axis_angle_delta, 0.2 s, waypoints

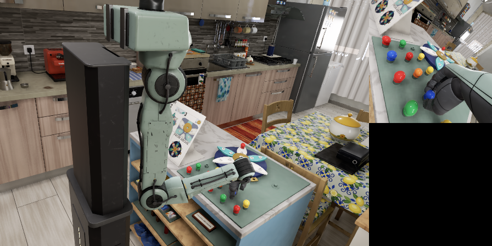R 478 -20 38, 4 3 -100, 80 60 5, 15, tips 19 37 149, 31 71 151, 8 71 151, -13 48 80. Base. Camera -307 -632 812, 55 72 -43, 82 -56 11

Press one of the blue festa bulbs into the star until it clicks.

position: 0.0 0.0 -0.1; gripper: 0.0; thumb: 0.2 1.7 -0.5; index: -0.2 -0.7 -0.3; middle: -0.1 -0.7 -0.4; ring: 0.0 0.0 -0.4
